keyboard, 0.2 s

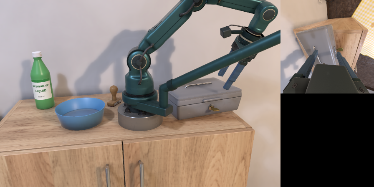R 271 236 765, -30 90 31, -4 32 -95, 64. Camera 360, -1 34 94, 100 3 0

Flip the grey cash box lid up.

> f8 s3 i7 q8 j1
